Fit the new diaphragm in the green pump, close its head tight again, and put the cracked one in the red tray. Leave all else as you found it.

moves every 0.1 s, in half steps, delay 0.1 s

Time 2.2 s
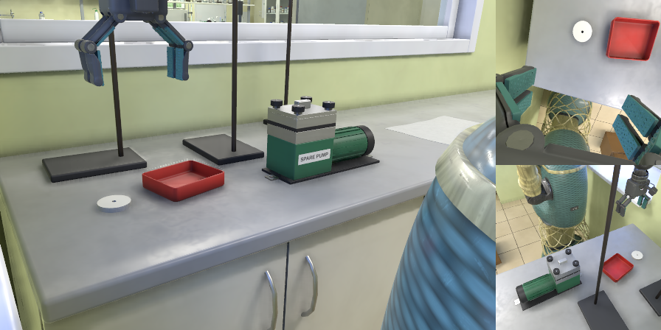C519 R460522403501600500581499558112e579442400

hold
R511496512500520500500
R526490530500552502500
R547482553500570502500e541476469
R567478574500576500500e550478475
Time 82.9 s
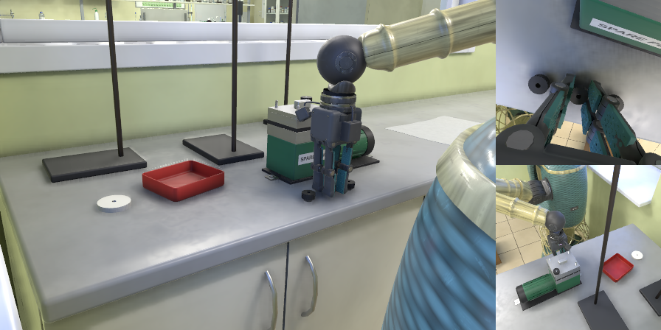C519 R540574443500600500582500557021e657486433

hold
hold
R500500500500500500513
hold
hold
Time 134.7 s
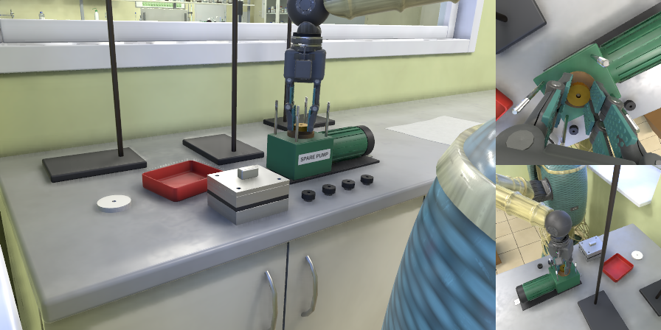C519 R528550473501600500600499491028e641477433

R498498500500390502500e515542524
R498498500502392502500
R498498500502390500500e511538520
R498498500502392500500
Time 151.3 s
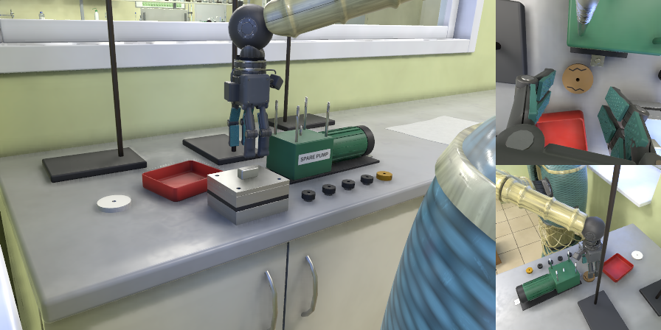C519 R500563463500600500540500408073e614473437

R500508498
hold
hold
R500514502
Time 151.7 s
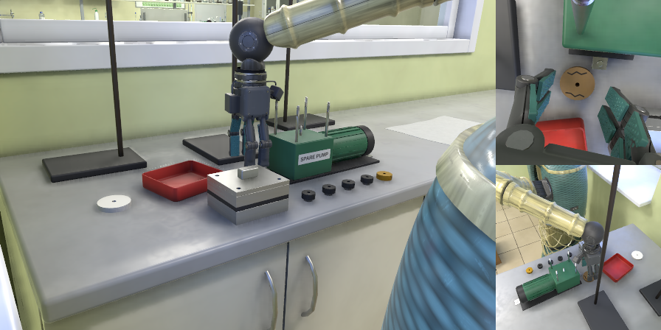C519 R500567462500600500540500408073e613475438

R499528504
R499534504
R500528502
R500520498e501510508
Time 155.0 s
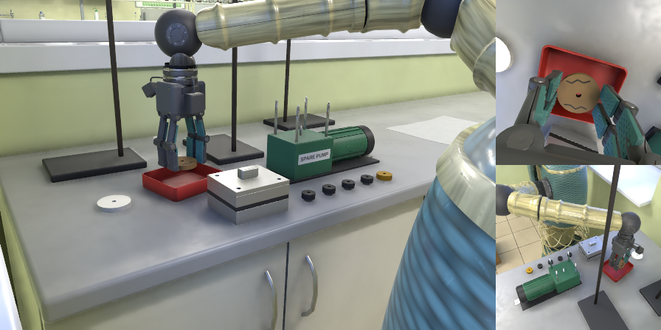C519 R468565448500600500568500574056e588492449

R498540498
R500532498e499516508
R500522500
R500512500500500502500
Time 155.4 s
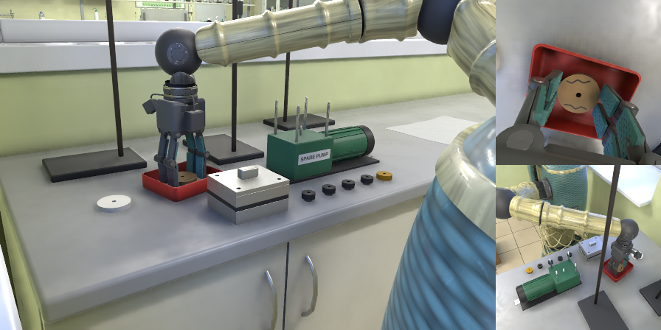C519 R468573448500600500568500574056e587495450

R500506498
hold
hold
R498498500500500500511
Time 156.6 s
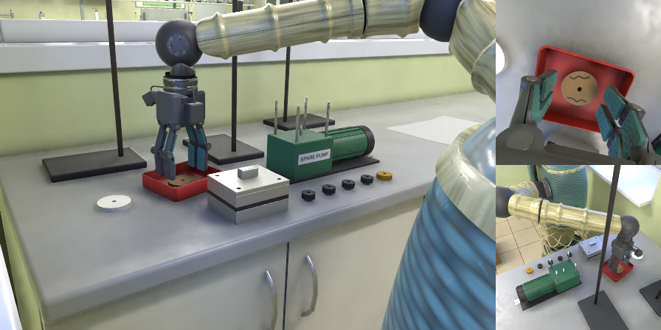C519 R467567447499600500568500574067e588494449

R430466438e431478474
R419488426500500498509e417486472
R418504424500500500500e411492472
R423512429e419498473
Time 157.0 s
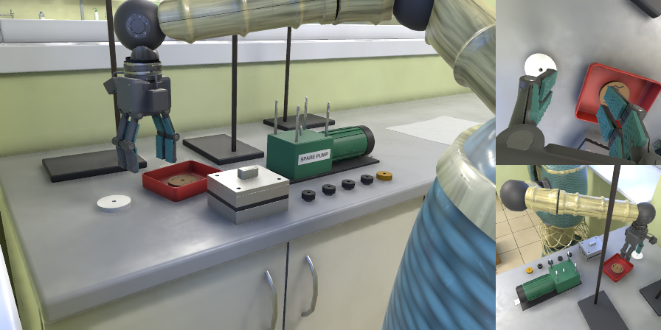C519 R452561433500600500568500574076e574489444

R443524446e438506481
R464530467e459512492
R484522486
hold
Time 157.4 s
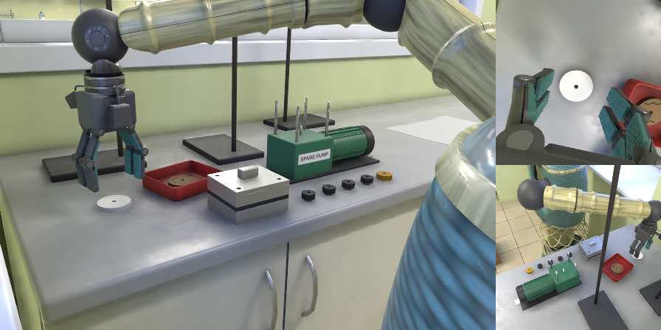C519 R441566423500600500568500574076e560490440

R500500500
hold
hold
hold
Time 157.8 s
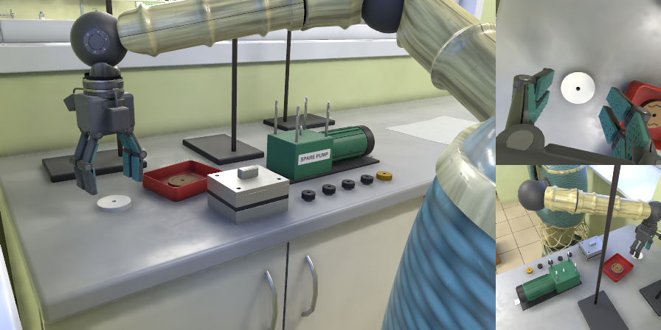C519 R440567422500600500568500574076e559490440

R502500500
hold
hold
R500500500
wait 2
R500514498
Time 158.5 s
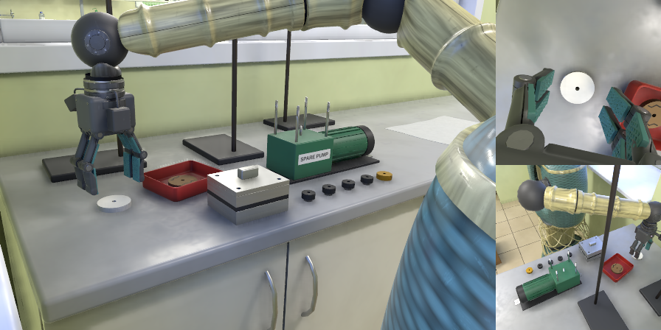C519 R441567423500600500568500574076e560490440

R503528496
R503534496
R502530498
R500520498
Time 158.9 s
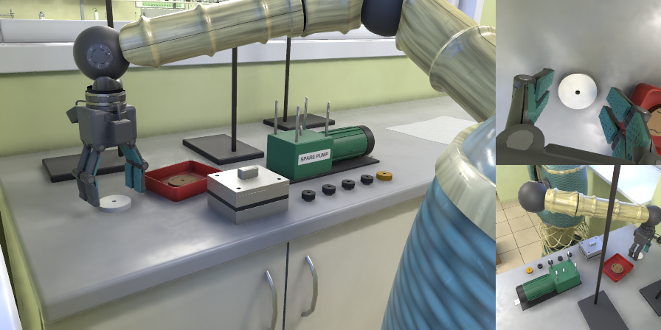C519 R441573422500600500568500574076e559492440

R500512498500500500477
R500506498e499510504
hold
hold
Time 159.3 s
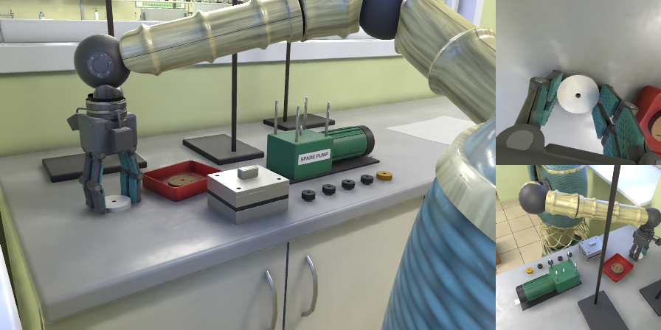C519 R441575422500600500568500574055e559493441

hold
hold
R500470500
R500436500500498500500
R500402500500490500500e512468488
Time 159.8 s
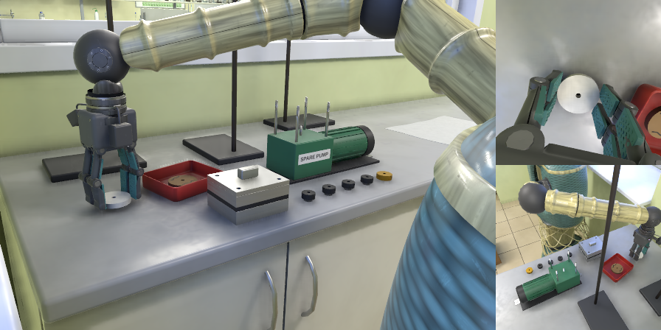C519 R441571422500600500568500574055e559492441

R500386500500478500500e512470488
R502380502500470498500e510468485
R504376503500466498500e510468483
R515382508500466500500e518472488
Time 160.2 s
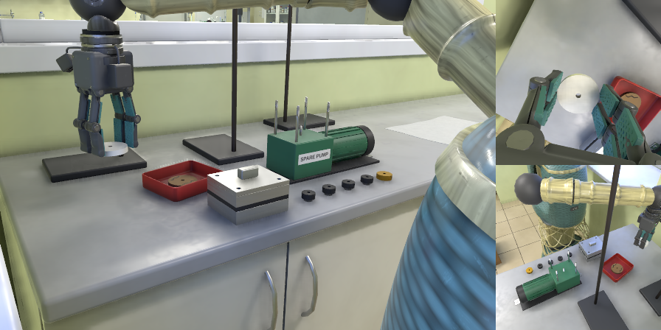C519 R441546422500600500554500584055e562485438

R533394521502464500500e533476496
R565430539502464500500e563492515
R592472553500464498500e588508532
R606496563500464498500e601520540
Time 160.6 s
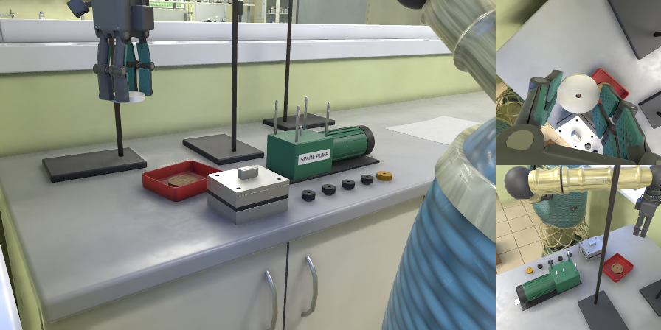C519 R452528428499600500529500596055e570481438

R608502563500464500500e606526539
R609502561500464498500e605530533
R609500561500464498500e601530526
R606502563500464498500e600532522
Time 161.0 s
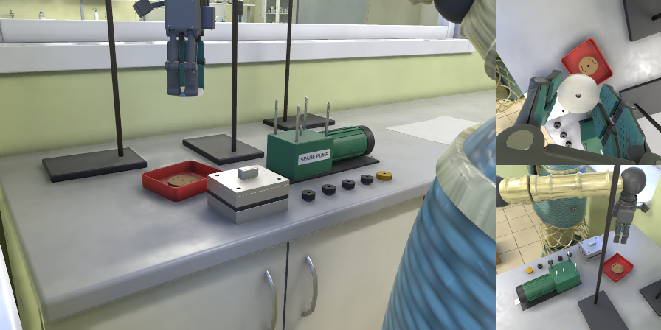C519 R475527442499600500502500600055e593486446

R606502563500466498500e598536520
R607502561500466498500e597536513
R607502561500464498500e596536509
R607502561500464498500e592538505
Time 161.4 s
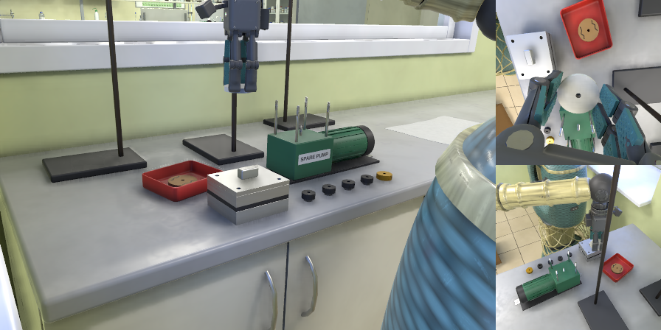C519 R498527456499600500475500597055e615493450

R606502563500464498500e591538500
R607508561500464498500e590520488
R597518556502466498500e587516484
R565552537502476498500e563530495
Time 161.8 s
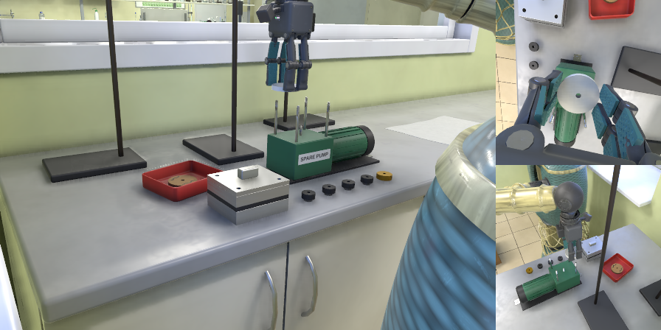C519 R521529469499600500450500587055e635500449

R530588518500488498500e536540505
R507588505e517536508
R502562500
R501528496
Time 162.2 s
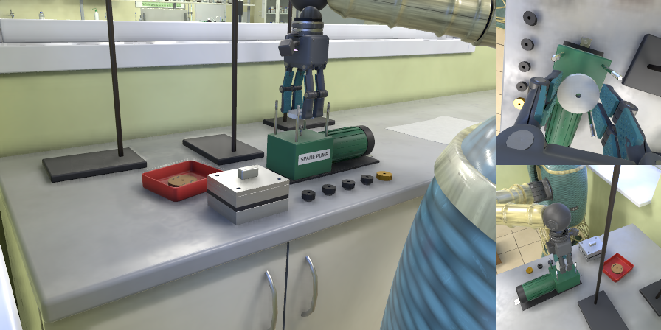C519 R528544473500600500443500582055e645508449

hold
hold
R498498500
hold
hold
R498498498
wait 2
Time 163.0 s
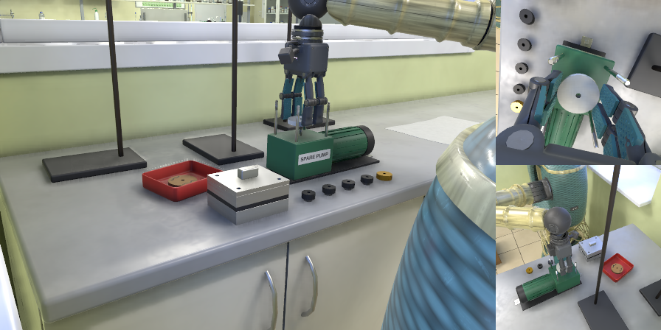C519 R528547473500600500443500582055e645509450

hold
R500504498500498500500
R500510498
R502512498
R500514500
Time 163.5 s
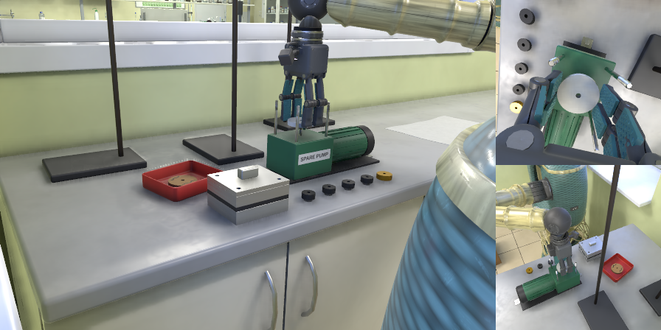C519 R528548473500600500442500582055e645509450

R500516500
R498518498
R500520498
R500518498
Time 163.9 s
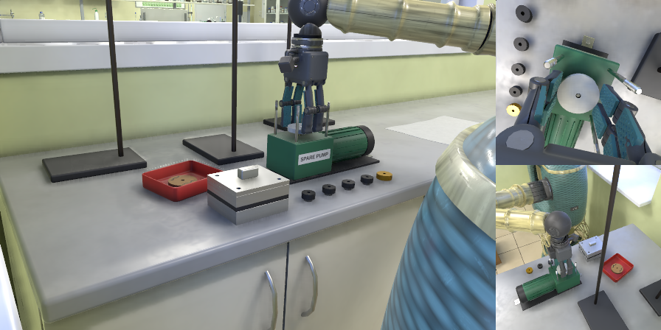C519 R528551473500600500442500582055e646510450

hold
R498502500
hold
hold
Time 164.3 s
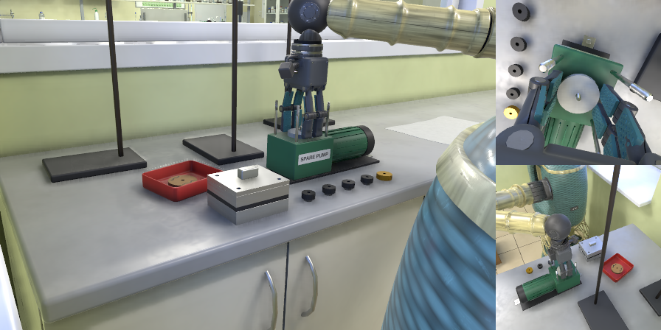C519 R528554473500600500442500582055e646511450

R500502498500500500515
hold
hold
R498498500
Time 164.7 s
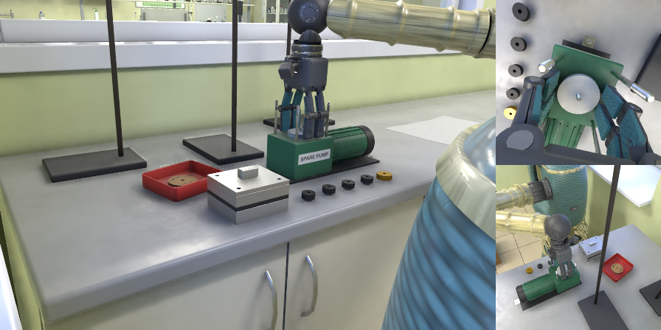C519 R528554473500600500442500582071e646511450

R498494500
R498478498
R500456498e496490497
R500432500e495482495
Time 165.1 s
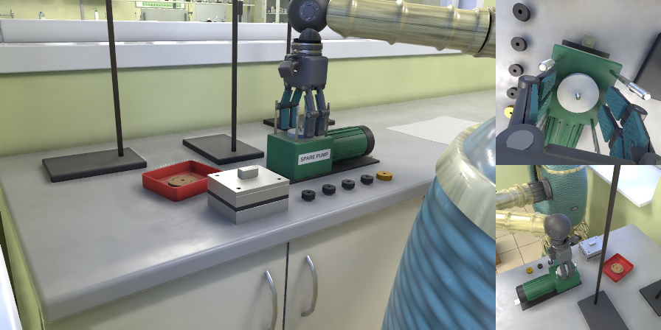C519 R528552473500600500442500582071e646510450

R502414500500504500500e493470491
R521406495500526500500e506466485
R548410490500550500500e530470476
R583444485500566500500e563492470
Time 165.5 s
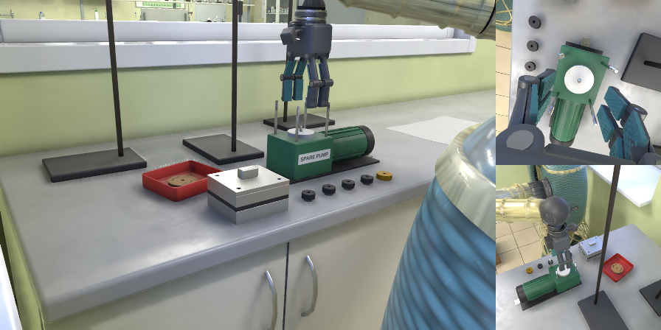C519 R530535473500600500449500586071e646505448

R609478483500574500474e592516464
R622498481500578500500e602532462
R622504481498580500500e602542460
R612520479498580500500e594550461
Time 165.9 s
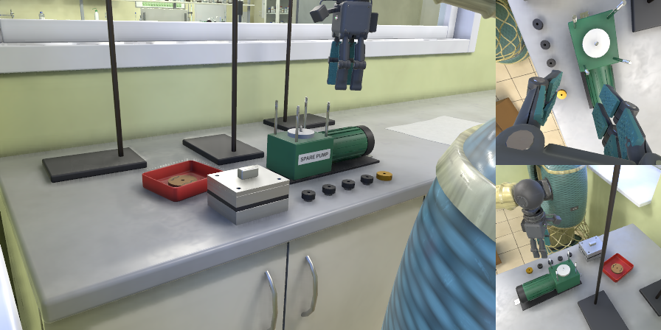C519 R552527469500600501500499600045e664507440

R599542481498578500500e586556461
R566578489498578500500e564558473
R533608494498576500500e545558484
R508624497498564498500e529554494
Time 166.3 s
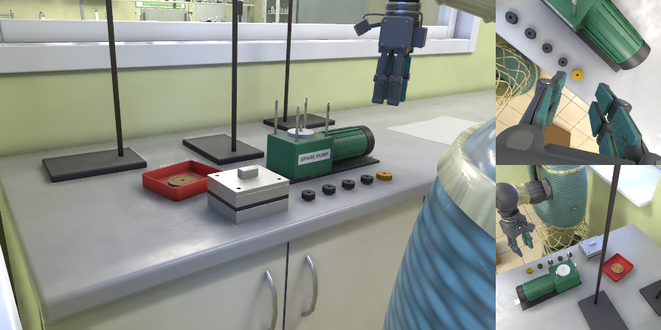C519 R572536466499600500556500583045e682519432

R503620496498548500500
R503598496500524500500
R500572498500506500500
R496538497
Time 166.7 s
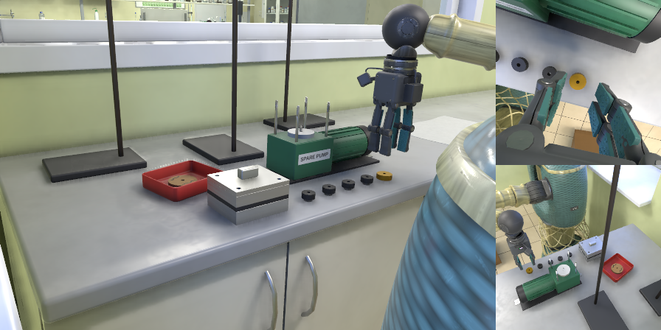C519 R574562466500600500582500557045e687529431

R496512499
hold
hold
R500518498
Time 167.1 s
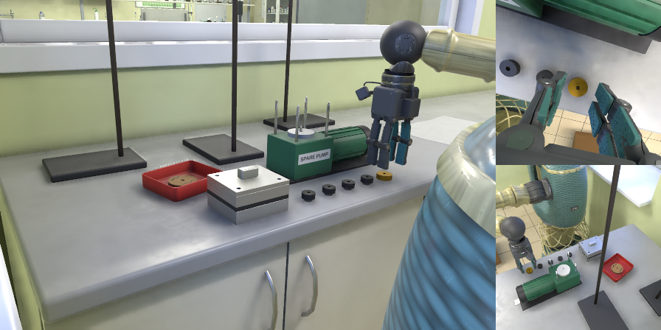C519 R574567466500600500582500557045e688530431

R501536496
R500534498
R498520498500500500460
R498510498500500500460
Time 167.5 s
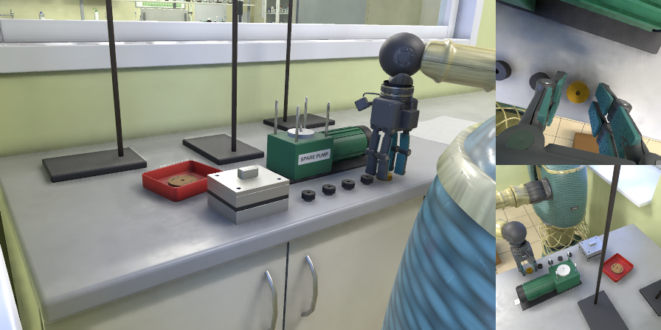C519 R574573466500600500582500557045e689532431

R500502498502500500460
R500500500500500500471
hold
R498500500500500500500
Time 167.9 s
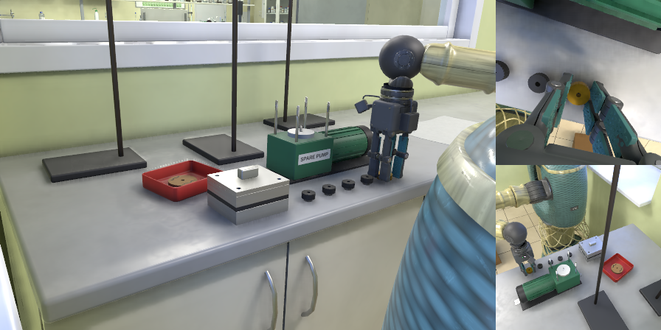C519 R574574466500600500582500557028e689532430

hold
hold
R500472500
R500442500500496500500
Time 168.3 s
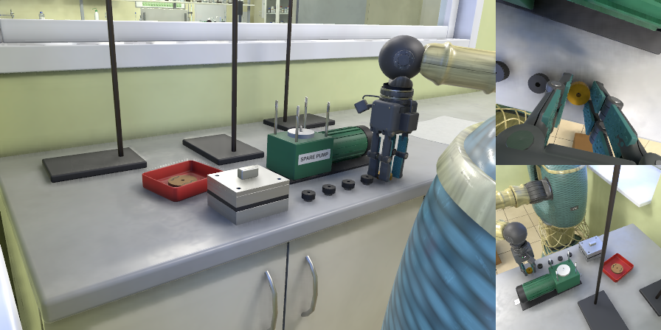C519 R574573466500600500582500558028e689532431

R498414498500472500500
R498400498500442498500
R498394500502416498500e481470507
R496398499502402498500e479472509
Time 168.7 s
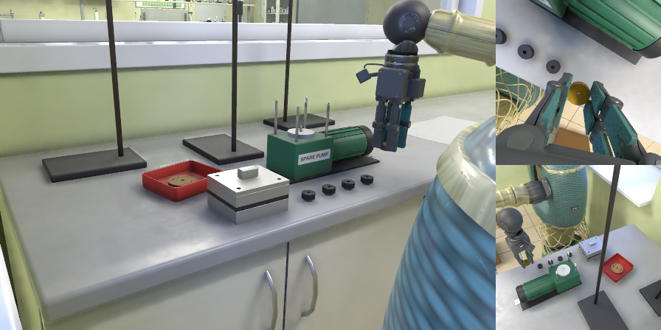C519 R574554466500600500561500579028e687527431

R490400503500398498500e472464512
R481402503500398498500
R457422506502394498500
R430448510502392498500
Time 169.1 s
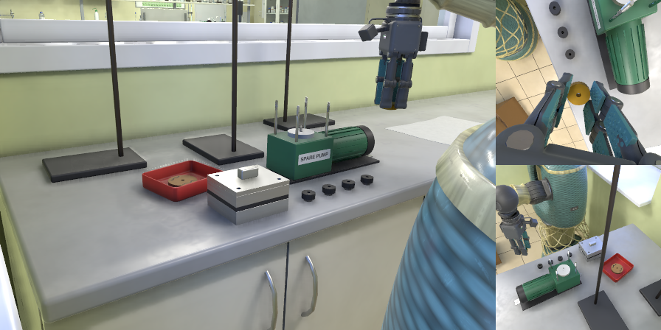C519 R571533466500600500489500599028e681519433

R409476516502392498500e422458538
R399492516502392498500e416468541
R397498516502392500500e414474539
R395500516502390500500e412480536
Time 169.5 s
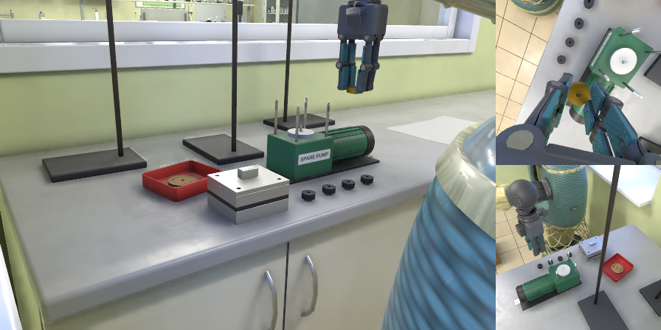C519 R551528469501600500420501561028e665509440

R397508516502390500500e412488536
R403520517502392500500e419498533
R432546511502390500500e446520529
R469574504502394500500e485540520
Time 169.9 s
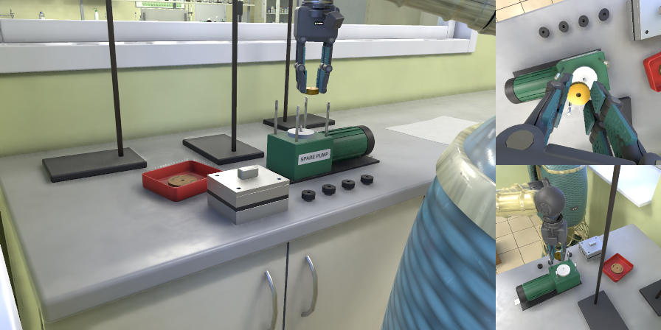C519 R530531473501600500401501483028e646506448

R494576501500414502500e506542513
R502558500500442502500e511534508
R500530498500470500500
R500508498
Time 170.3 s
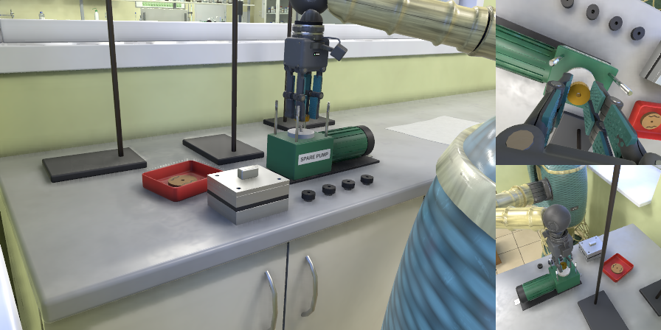C519 R528545473500600500426500433028e644514452

hold
R500500500
hold
hold
hold
